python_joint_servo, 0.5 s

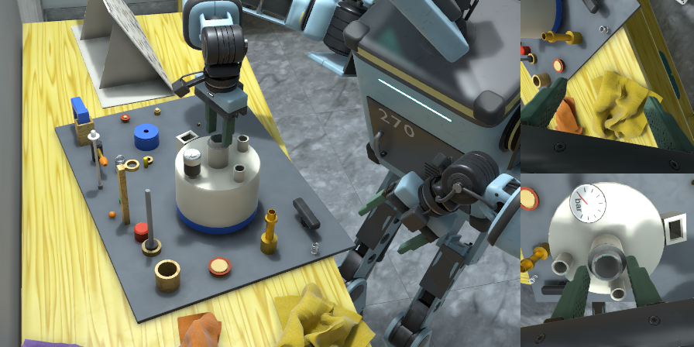R joints 136 62 -101 124 -77 91 65, 403 -276 1038, 1 -1 -100, -7 -100 0, 43. L joints 111 58 -77 143 89 -66 106, 343 112 1031, 16 -50 -85, -27 81 -53, 90. Torso joints 434. Base. Camera 1127 541 1911, -54 -52 -67, -73 68 6
right.servo_j([2.367, 1.076, -1.758, 2.163, -1.351, 1.596, 1.139])
right.gripper.move(0.043)
left.servo_j([1.938, 1.006, -1.352, 2.503, 1.561, -1.160, 1.845])
left.gripper.move(0.090)
torso.move(0.434)
base.move(0.000, 0.000, 0.000)

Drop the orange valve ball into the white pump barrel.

right.servo_j([2.341, 1.076, -1.742, 1.902, -1.398, 1.593, 0.368])
right.gripper.move(0.026)
left.servo_j([1.936, 1.007, -1.354, 2.502, 1.560, -1.159, 1.843])
